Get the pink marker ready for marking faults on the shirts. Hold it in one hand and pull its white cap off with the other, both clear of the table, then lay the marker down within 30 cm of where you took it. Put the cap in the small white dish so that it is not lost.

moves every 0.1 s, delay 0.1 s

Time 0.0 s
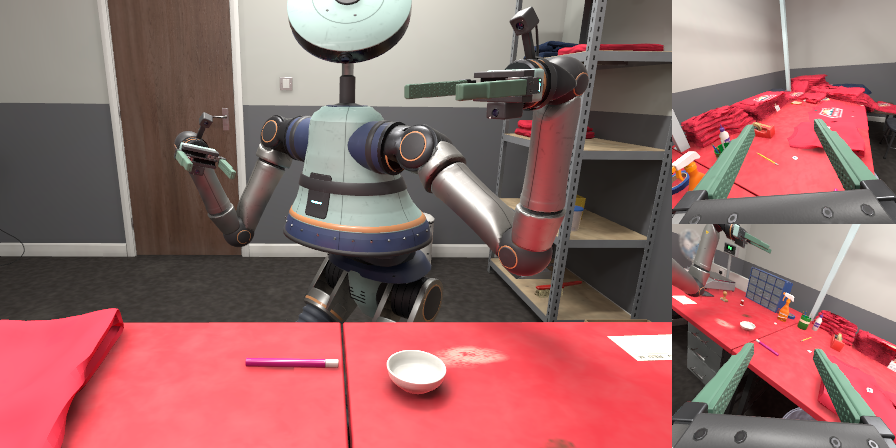C516 R436545486547513413416475451080e431599563 L526504391414507450450499587080e581569438

hold
R503503493502500500500 L497505501500502498500
R508508482504499501500 L493513502499506495500
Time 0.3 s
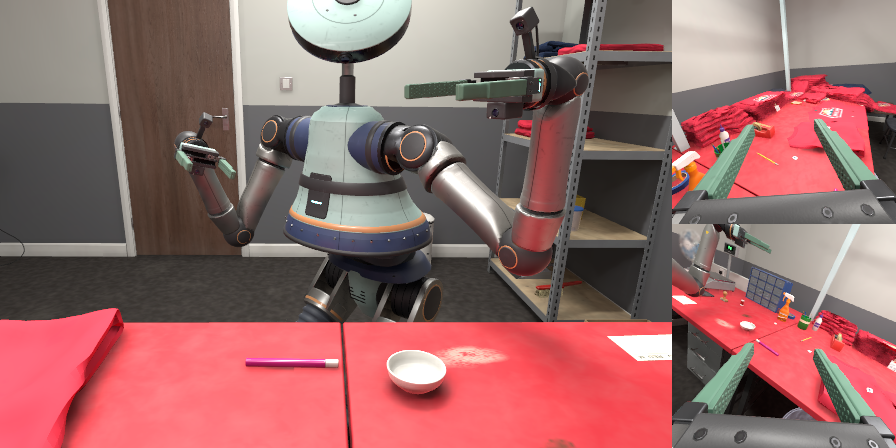C516 R437546484547515413417476451080e431599562 L525506391413509452452500588080e581569438

R513513470506499501500 L489522503499510492500
R517517460508499501500e502496478 L486529505499512490500
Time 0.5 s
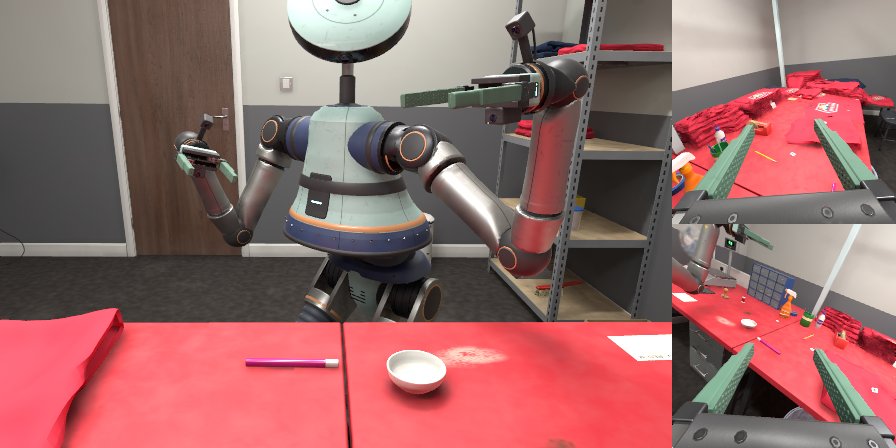C516 R439548479548519414417477449080e430598559 L524510392410513458458503591080e581569439

R519520456508498502500e504495474 L484533506499513488500
R520520456508498502500e504494474 L484533506499514488497
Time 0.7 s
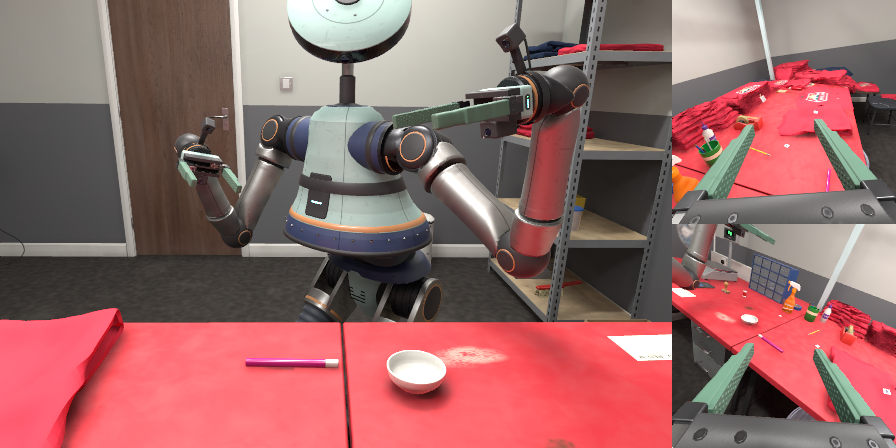C516 R445553467549526417419479445080e431597553 L519519394408523469470508595080e581570439

R520521455509499502500e504492474 L485533506498514488500
R520522456509499502500e505491474 L486533505498513489494
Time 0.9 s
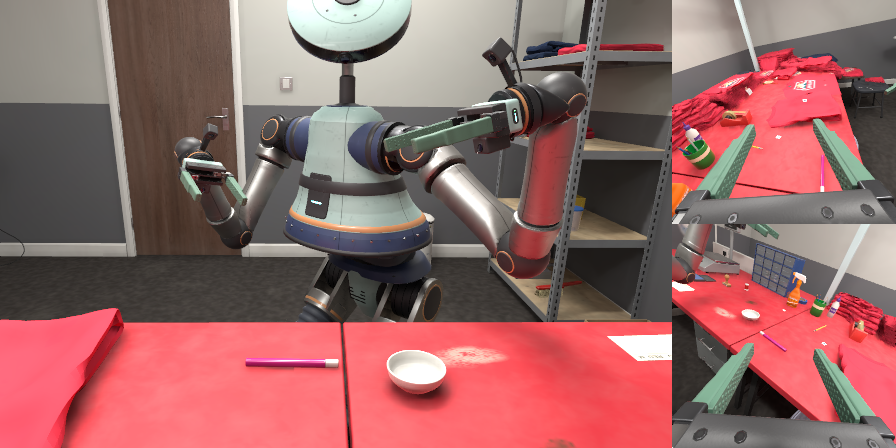C516 R450558457550533420420482443080e432596548 L516526395407530478481512597072e581570440

R520523456509499502500e506491473 L485534506499513488500
R520524456509499501500e504489474 L485533506499514488494
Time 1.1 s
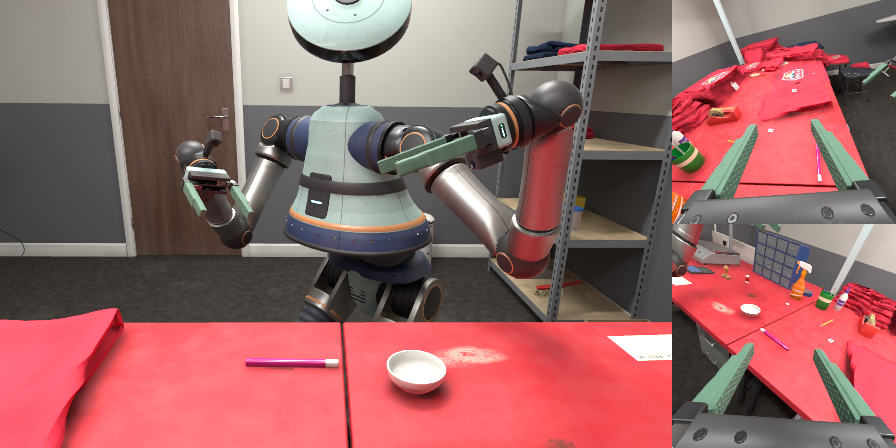C516 R453562450550537422421484442080e434594542 L513532396408537485489513599071e581570440

R520524458509499501500e499486477 L486532505499513488500
R521525458509499502500e493482479 L486533505499513489495
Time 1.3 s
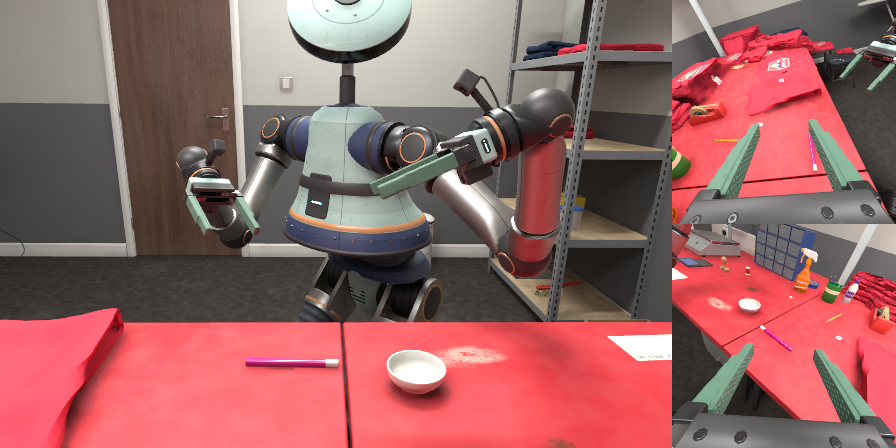C516 R458567441551543425421487439080e433591536 L510539397411545494501514599065e581569439

R521527459508499502500e498482477 L486533506499513489500
R520528460508498502500e501481475 L487532505498513488494
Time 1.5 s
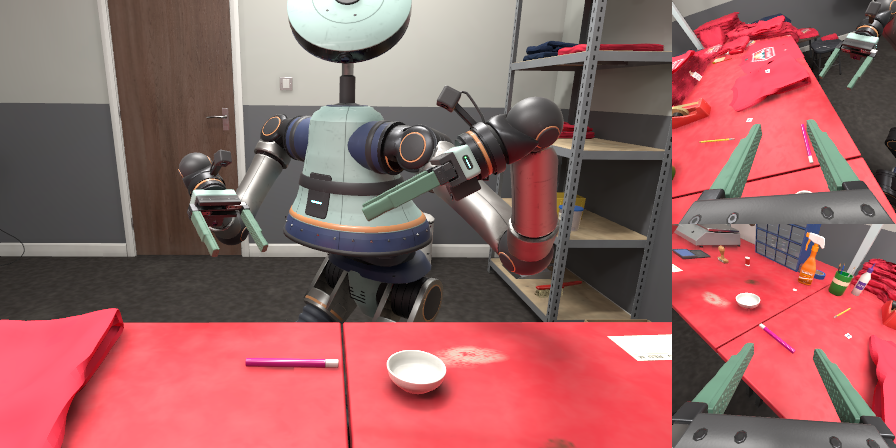C516 R463573432551549429422490438080e433586531 L507546399415552503513515598060e581568438

R521529462509498501500e503479474 L488532505498513488500
R520531464509499501500 L488532505499513489494
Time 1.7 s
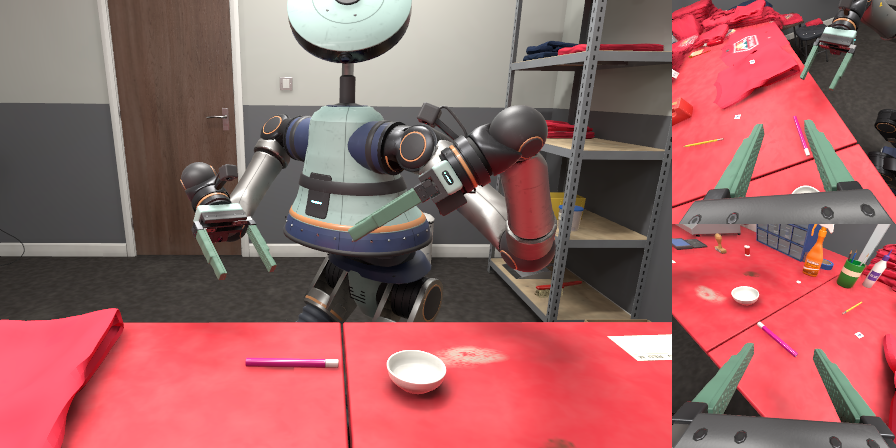C516 R469582421551556435424494435080e433582525 L503555400422562513527514595049e581565437

R520531468508499502500e512480476 L488530504499513489500
R518529474507499502500e509479478 L490526504498513489494e495483489
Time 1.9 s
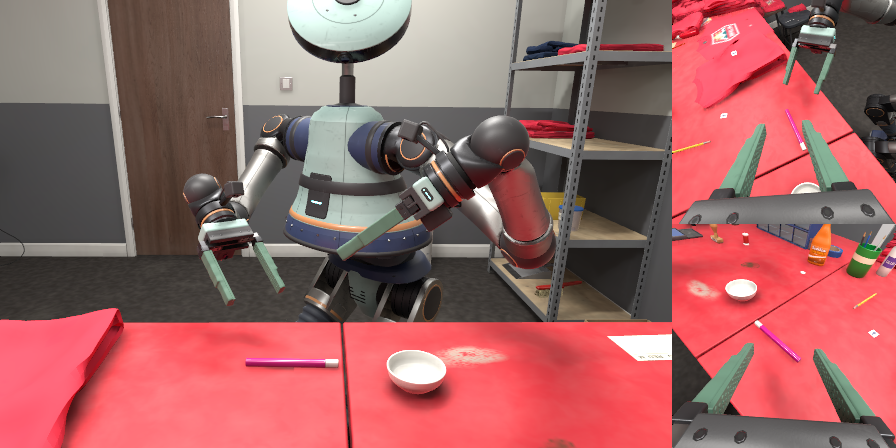C516 R472587416551559438425496434080e436577520 L501560401428566519535512593048e580563435

R512523481506499501500e506482484 L494520503498512490500e495483490
R508516488504500500500e502486489 L497514502499510492500e493487491
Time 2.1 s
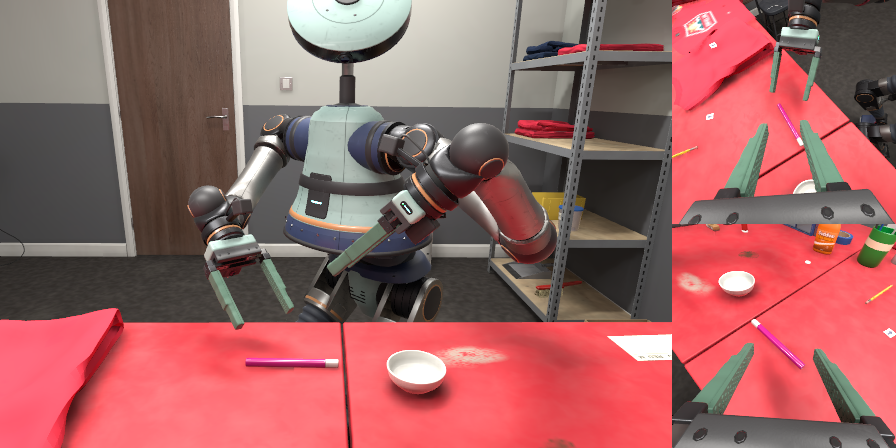C516 R476593411551563442425499433080e438573516 L499566402437573525547510588042e579559432

R505510494502500500500e500491494 L498508501500506494500e495492494
R502504498501500500500
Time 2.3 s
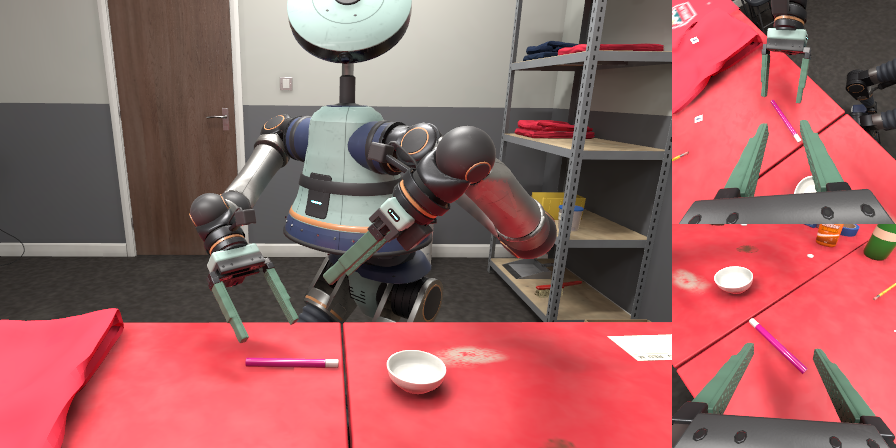C516 R476595410551564443425500433080e438571514 L499567402440575528550508586042e577557431

hold
L500500500
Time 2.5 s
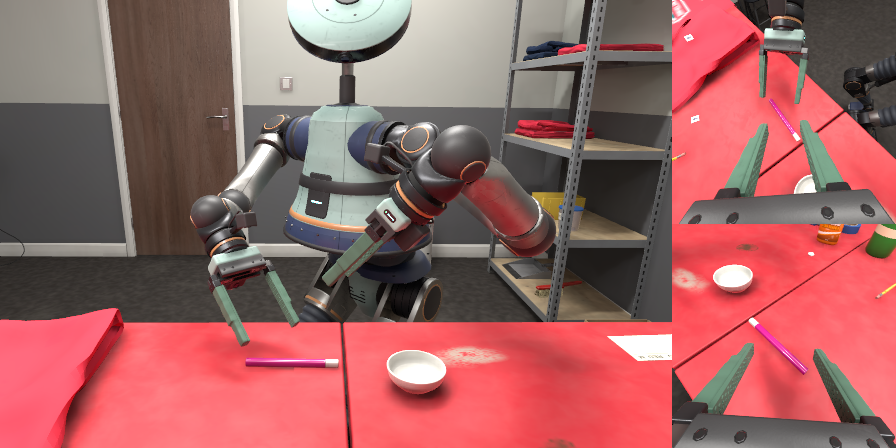C516 R477595410551564443425500433080e438570514 L499567402441576528550508586042e577557431

R499500500500500500483
R503506497
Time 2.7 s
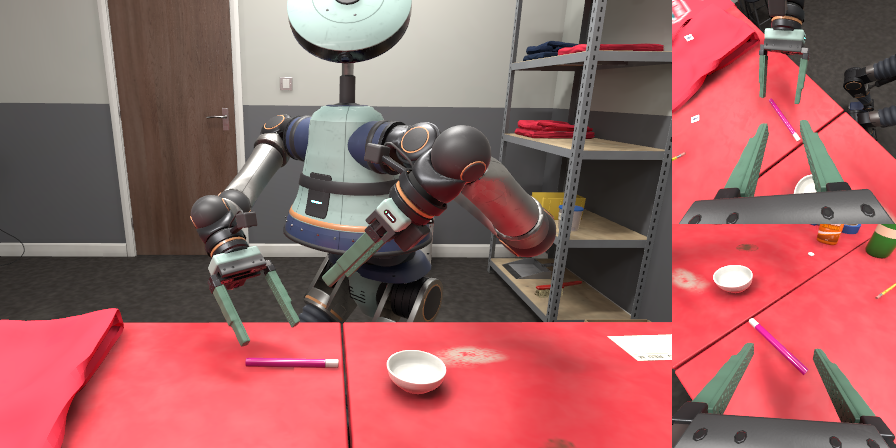C516 R477595410551564443425500434070e438570514 L499567402441576527550508586042e577557431

R510515492500499500471e506495494
R513520490e508493492
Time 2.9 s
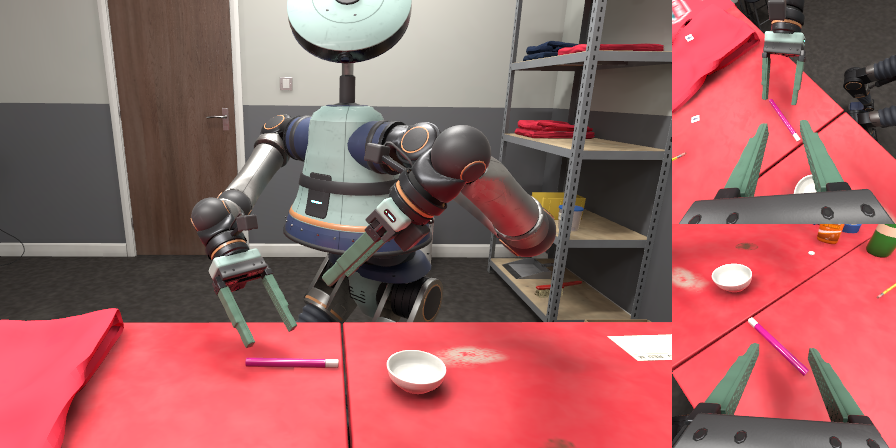C516 R479599408552564443426500433052e439569513 L499567402441576527550508586042e577557431

R510519490500499500500
R508514493
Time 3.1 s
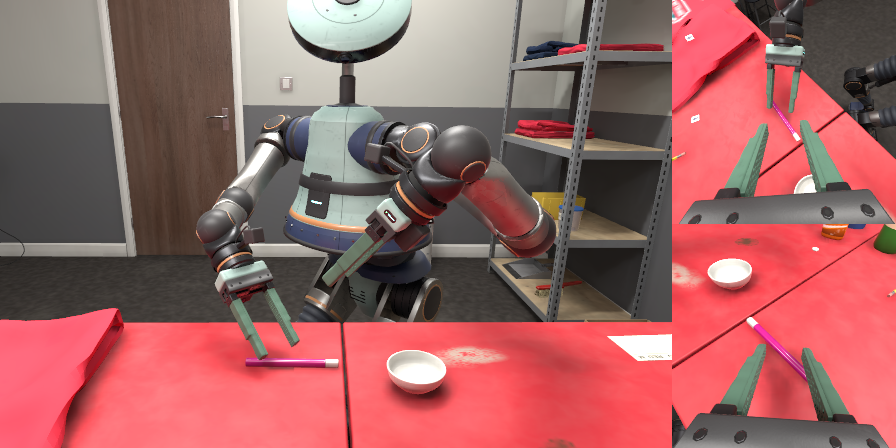C516 R482603406552564444427500432046e442568511 L499567402441576527550508586042e577557431

R505508495
hold
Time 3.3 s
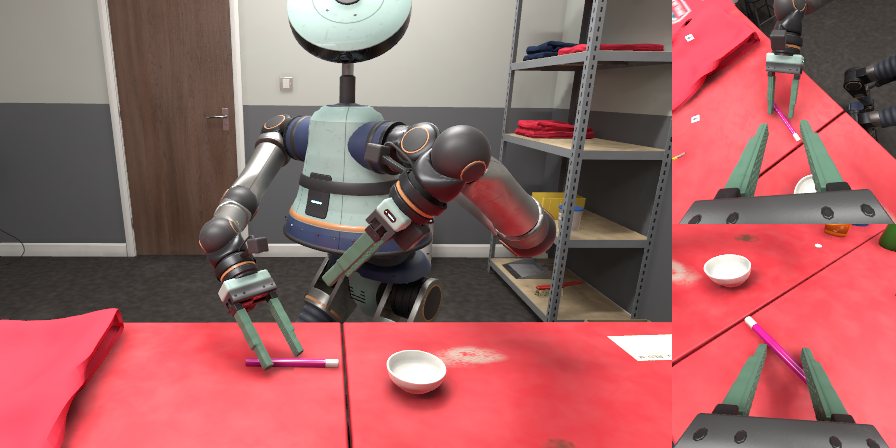C516 R482604406552564444427500432046e444567510 L499567402441576527550508586042e577557431

R500501499
R500500500500500500460
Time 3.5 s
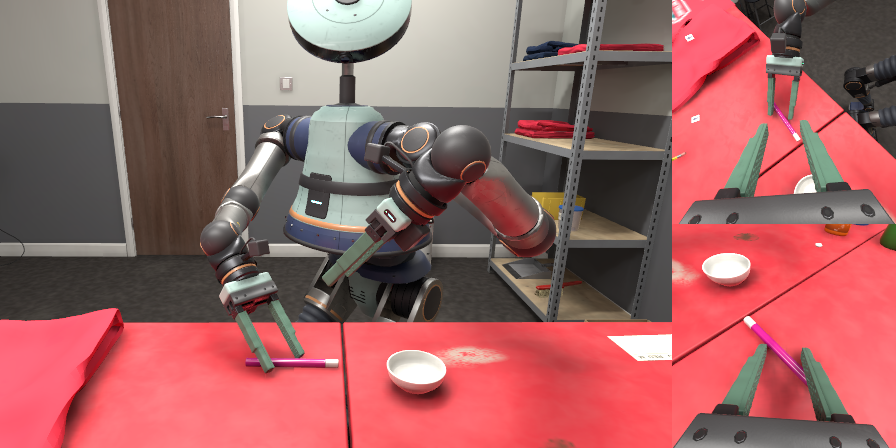C516 R482605405552564444426500432046e444567510 L499567402441576527550508586042e577557431

R500500500500500500460
R500500500500500500460
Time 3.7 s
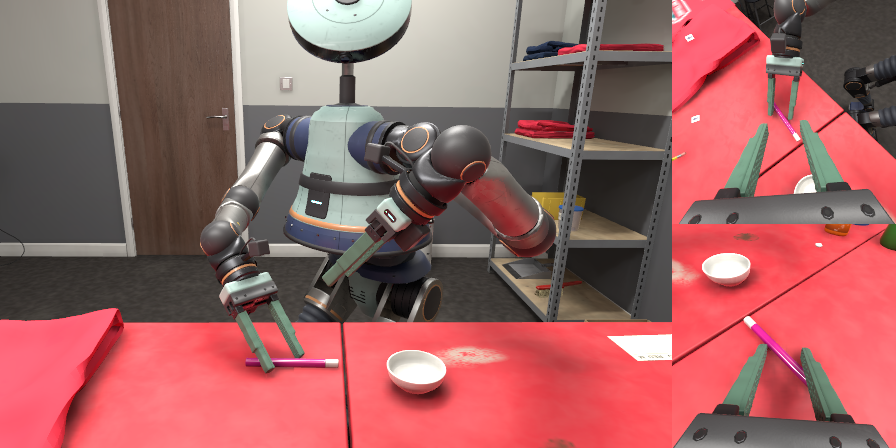C516 R482604405552564444427500432032e444567510 L499567402441576527550508586042e577557431

R500500500500500500464
hold
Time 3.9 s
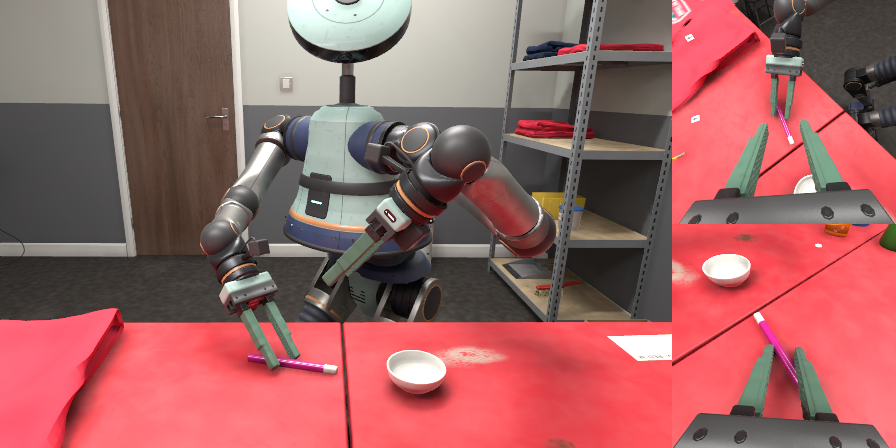C516 R482604405552564444427500432014e444567510 L499567402441576527550508586042e577557431

hold
hold
